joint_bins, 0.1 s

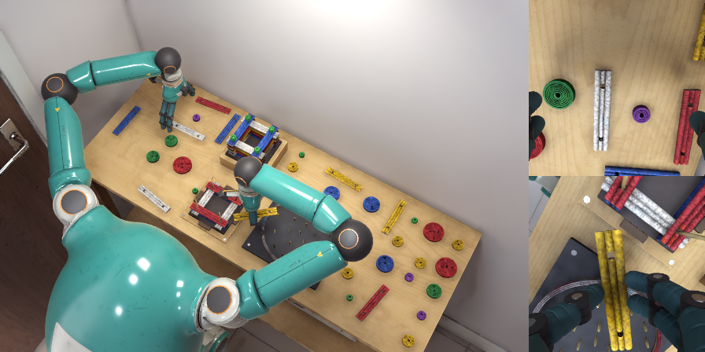R joints 135 70 -80 130 112 -85 50, 370 -115 99, 1 0 -100, 78 63 1, 18, tips 0 -20 146, 12 15 147, -12 16 146. L joints 124 78 -84 95 -76 90 48, 548 272 77, 0 1 -100, 100 7 0, 126, tips 0 73 145, 12 -72 146, -12 -72 146. Torso joints 343. Base. Camera -192 -554 1612, 39 27 -88, 54 -84 -2

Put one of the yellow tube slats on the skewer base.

131 119 133 122 133 124 116 7 128 128 128 128 128 128 128 128 128 128 128 128 128 128 128 128 255 128 128 128 128 128 128 128 128 128 128 128 128 128
